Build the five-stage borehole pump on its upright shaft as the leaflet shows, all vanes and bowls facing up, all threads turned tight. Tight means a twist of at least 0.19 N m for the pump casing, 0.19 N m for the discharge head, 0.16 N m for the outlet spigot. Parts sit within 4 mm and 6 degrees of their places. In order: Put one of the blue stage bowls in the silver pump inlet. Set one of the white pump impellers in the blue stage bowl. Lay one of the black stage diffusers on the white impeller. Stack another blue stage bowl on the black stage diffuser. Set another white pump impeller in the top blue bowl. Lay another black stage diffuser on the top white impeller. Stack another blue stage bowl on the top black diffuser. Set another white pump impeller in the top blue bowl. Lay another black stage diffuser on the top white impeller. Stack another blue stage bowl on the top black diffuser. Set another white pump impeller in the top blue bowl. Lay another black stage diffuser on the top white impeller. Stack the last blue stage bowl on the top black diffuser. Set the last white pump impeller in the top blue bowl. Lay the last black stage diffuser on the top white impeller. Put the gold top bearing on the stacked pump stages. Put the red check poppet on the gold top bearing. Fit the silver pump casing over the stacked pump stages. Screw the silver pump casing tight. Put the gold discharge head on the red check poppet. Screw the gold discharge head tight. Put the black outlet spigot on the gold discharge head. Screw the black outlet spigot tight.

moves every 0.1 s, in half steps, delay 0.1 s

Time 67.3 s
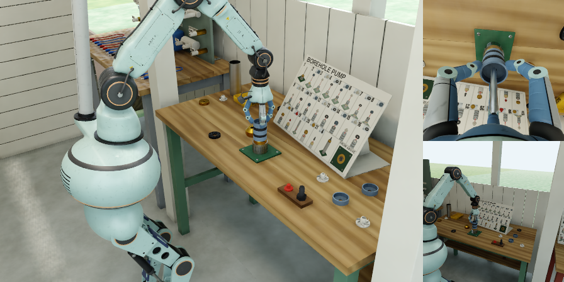C529 R535687619500600500492500600046t500469646i528516646m473515646e476562605

hold
hold
R500498500t500505499i493497498m507497498
R500494500t500501500i500500501m501500500
R500484500t500498500i502501500m498501500
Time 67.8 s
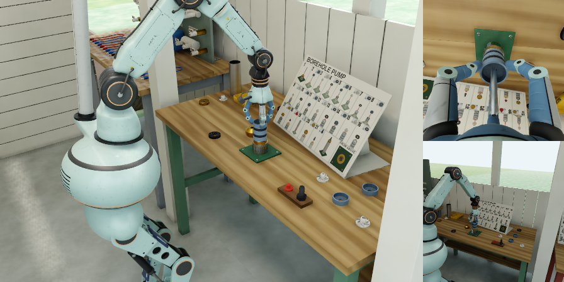C529 R535687619500600500492500600047t500469647i528516647m473515647e476562605

R500470500t500496500i503502500m496502500
R500450500t500493500i505503499m493504500
R500432497t500494500
R506414492m497502500
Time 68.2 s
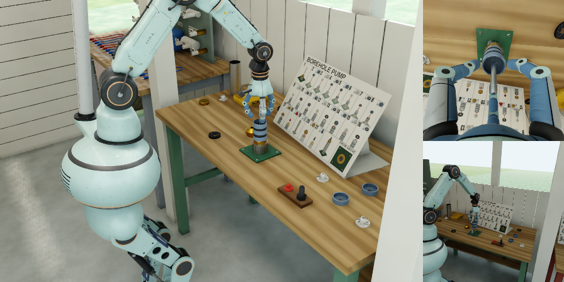C529 R535679619500600500492500600058t500463647i532519647m468518647e473558604

R518410481i501500500
R541442458
R561484439
R572522429
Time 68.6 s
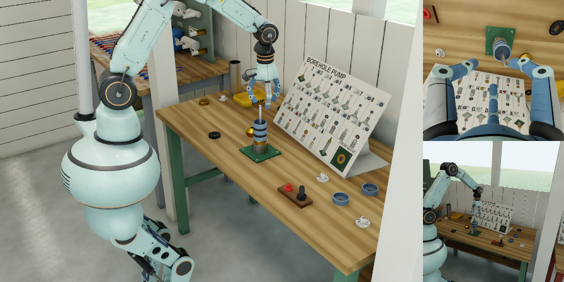C529 R543664611500600500492500600062t500461647i534519646m466519647e470555599

R567544431
R565554434
R565560434
R565564434
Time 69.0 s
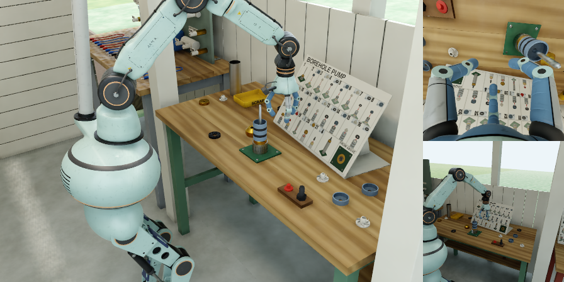C529 R556673598499600500492500600062t500461647i534519646m466519647e480563595

R564566436
R561564436
R562566434
R563564437
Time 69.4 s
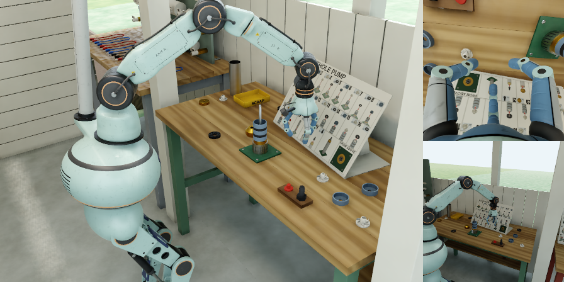C529 R569687584499600500492500600062t500461647i534519646m466519647e493577589

R560564440
R552556447
R541544458
R527528473
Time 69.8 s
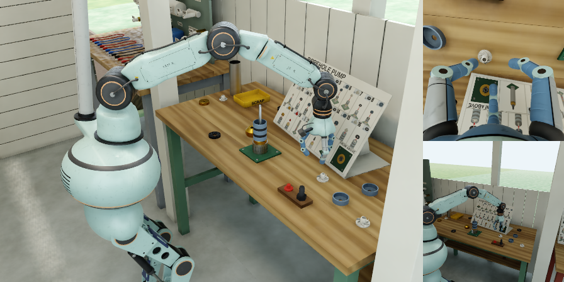C529 R581699571499600500492500600062t500461647i534519646m466519647e503596581

R517516485
R508508493
hold
hold
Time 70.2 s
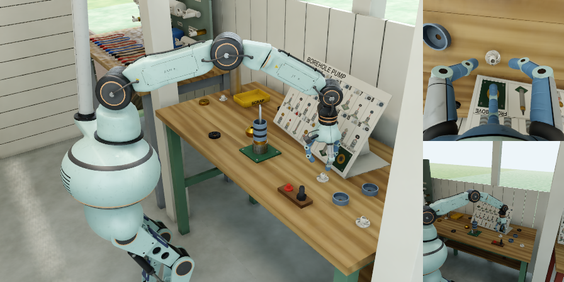C529 R584702568500600500492500600062t500461647i534519646m466519647e506603579

hold
R500514500t500512500i490494500m511494500
R501528498
R501538498t500512500i490494500m511494500
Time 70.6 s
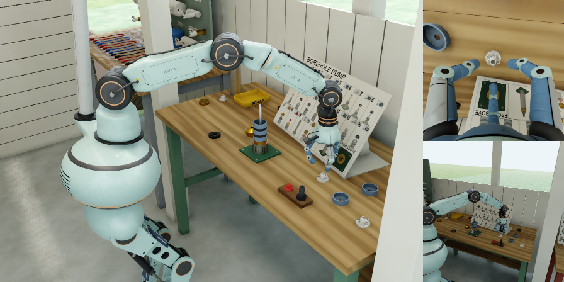C529 R584704568500600500492500600051t500467647i530517647m471517647e506604579

R500540500t500502500i495498500m502499500
R500536500t500505499i495497499m506497498
R500530500t500505500i496498500m505497500
R500520500i496498500
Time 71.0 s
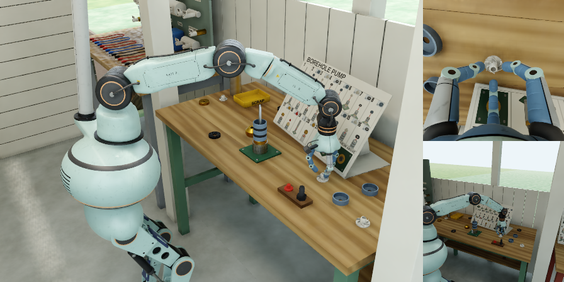C529 R584712568500600500492500600034t500475646i522513646m478512646e507609579

R500510500t500501500i498499500m501499500
Rt500505498i492496497m507496497
Rt500501500i499499500m501500500
hold
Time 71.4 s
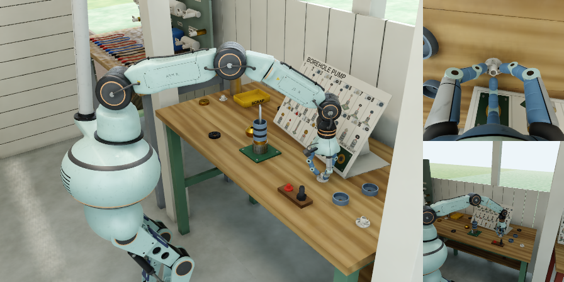C529 R584714568500600500492500600021t500481646i516509645m484509645e508611578

Rm497502501
Rt500504501i497499501m503498501
Rt500505500
Rt500505500i496498500
Rt500506500i495497500m505497500
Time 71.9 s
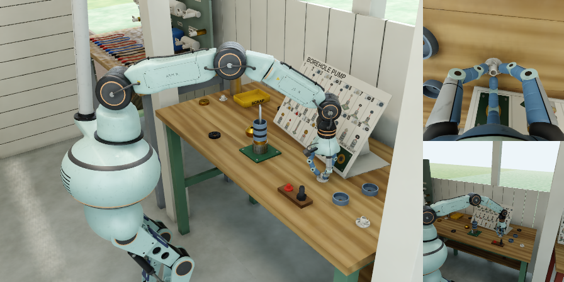C529 R584714568500600500492500600020t500482647i516509647m484509647e508611578

Rt500505500m505497500
Rt500505500i496497500m505497500
Rt500503498i497498498m504498497
Rt500506496i492495495m508495494
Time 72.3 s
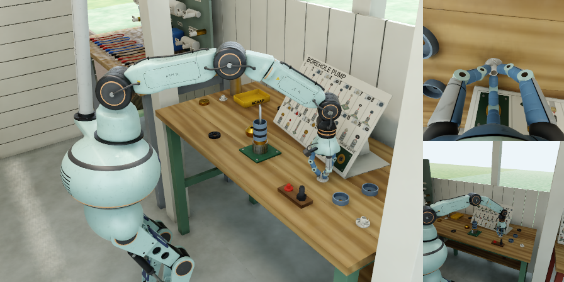C529 R584714568500600500492500600012t500487648i513508648m488507648e508611578

Rt500508495i490494493m511494493
R502496501i490494494m510494494
R500486500m509495495
R498472503
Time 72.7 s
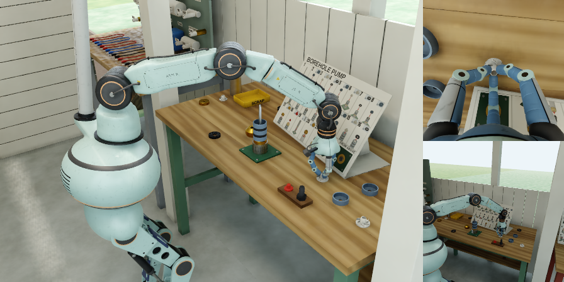C529 R584714568500600500492500600010t500487646i512507646m489506646e508611578

R492460507
R481448521
R467440535m510495495
R454434548t500508496i489493494m511494494
